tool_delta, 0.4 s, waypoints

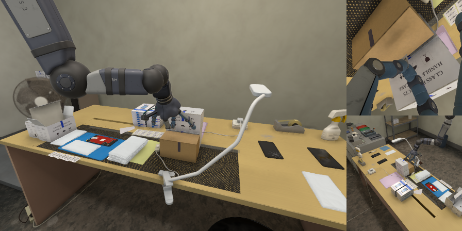R -3 287 639, 19 87 45, 26 -49 83, 0, tips 0 -4 144, 90 0 145, 0 5 145, -90 0 145. Base. Camera 445, 0 36 93, 100 0 0

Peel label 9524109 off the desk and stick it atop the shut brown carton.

R485502517502503500500t500526479i500500500m499459459r501500500
